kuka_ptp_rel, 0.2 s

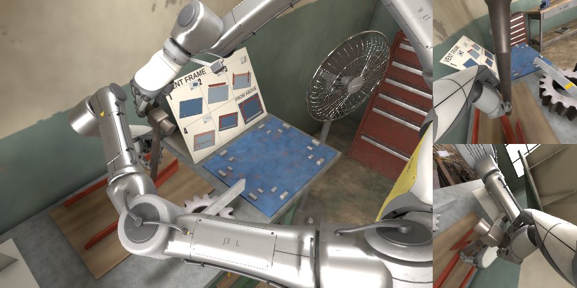R joints 141 18 -145 90 56 19 60, 679 154 379, 41 -3 -91, 7 100 0, 13, tips 15 30 134, 17 71 135, 7 48 68, -11 46 60. L joints 68 34 -40 62 103 -96 -50, 702 153 178, -26 2 -97, 6 100 0, 6, tips 16 -35 134, 17 -65 135, 7 -48 67, -11 -47 60. Torso joints 781. Base. Camera 177 543 834, 45 -58 -68, -79 -61 0

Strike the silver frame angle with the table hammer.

R: PTP_REL {A1 -0.05, A2 0.00, A3 -0.03, A4 -0.06, A5 -0.01, A6 0.05, A7 0.00}
R: GRIP(0.0)
R: SET_thumb({thumb_x 0.0, thumb_y -1.0, thumb_z 2.0})
R: SET_index({index_x -0.4, index_y 2.0, index_z 2.1})
L: PTP_REL {A1 0.05, A2 -0.07, A3 -0.02, A4 -0.15, A5 -0.02, A6 -0.01, A7 -0.06}
L: GRIP(0.0)
